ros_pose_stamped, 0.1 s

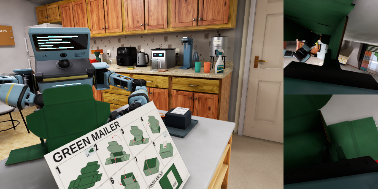R 561 -130 30, 57 2 -82, 4 -100 0, 30. L 639 99 82, 4 -96 -26, 100 3 4, 2. Base. Camera 1512 -38 469, -89 37 -25, 39 92 -3
right_pose: {position: {x: 0.5613, y: -0.1302, z: 0.0303}, orientation: {x: -0.955, y: -0.019, z: -0.297, w: 0.005}}
right_gripper: {position: 0.0302}
left_pose: {position: {x: 0.6387, y: 0.0992, z: 0.0822}, orientation: {x: 0.561, y: 0.562, z: -0.413, w: 0.445}}
left_gripper: {position: 0.0024}
base: {forward: 0.0000, left: 0.0000, turn_left: 0.000}

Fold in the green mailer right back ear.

right_pose: {position: {x: 0.5752, y: -0.1271, z: 0.0213}, orientation: {x: -0.954, y: -0.016, z: -0.299, w: 0.002}}
right_gripper: {position: 0.0262}
left_pose: {position: {x: 0.6387, y: 0.0984, z: 0.0817}, orientation: {x: 0.561, y: 0.562, z: -0.415, w: 0.444}}
left_gripper: {position: 0.0000}
base: {forward: 0.0000, left: -0.0001, turn_left: 0.000}
